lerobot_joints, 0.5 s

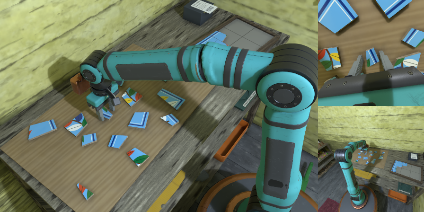R joints -20 8 105 0 67 10, 671 227 27, 0 0 -100, -17 98 0, 47. Camera 51 563 856, 47 -46 -76, -70 -72 0
{"j1.pos": -20.5, "j2.pos": 7.7, "j3.pos": 105.0, "j4.pos": -0.1, "j5.pos": 66.9, "j6.pos": 10.5, "grip.pos": 43}

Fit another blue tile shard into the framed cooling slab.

{"j1.pos": -20.5, "j2.pos": 7.7, "j3.pos": 105.1, "j4.pos": -0.1, "j5.pos": 66.8, "j6.pos": 10.5, "grip.pos": 26}
